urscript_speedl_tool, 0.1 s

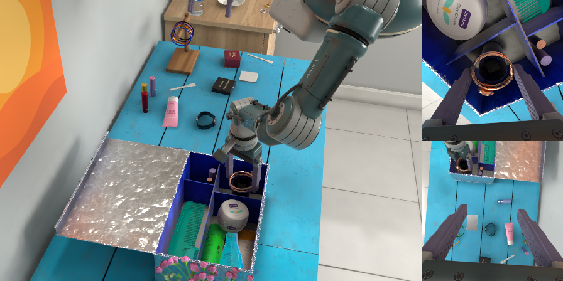R 18 600 1177, -9 91 -40, -98 -1 20, 80. L 112 942 941, 6 100 7, -80 0 60, 66. Camera 1041, 2 65 76, 100 -4 0

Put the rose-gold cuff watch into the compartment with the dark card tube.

speedl(in_tool([0.000, 0.000, 0.000, 0.00, 0.00, 0.00]), a=5) # right
rq_move(0) # right
speedl(in_tool([0.015, 0.002, 0.124, 0.00, 0.00, 0.00]), a=5) # left
rq_move(52) # left
